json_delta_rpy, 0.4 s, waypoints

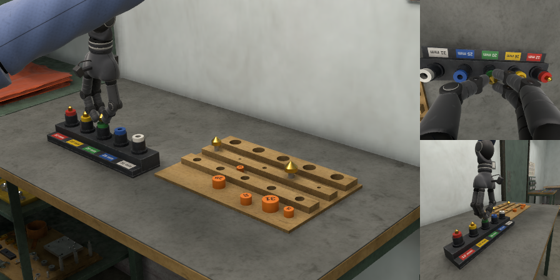R 611 68 106, -2 10 -99, -11 99 11, 5, tips 0 -12 175, 15 14 177, -15 16 177. Camera -223 -1445 751, 57 72 -39, 78 -63 -4

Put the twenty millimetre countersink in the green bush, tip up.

{"arm": {"position": {"x": 0.0, "y": 0.4, "z": -5.8}, "rotation": {"roll": 0.4, "pitch": -0.1, "yaw": 0.0}, "grip": 0.00, "thumb": {"thumb_x": 0.0, "thumb_y": 16.0, "thumb_z": -7.0}, "index": {"index_x": 0.0, "index_y": -12.6, "index_z": -5.1}, "middle": {"middle_x": 0.0, "middle_y": -17.0, "middle_z": -7.0}}}
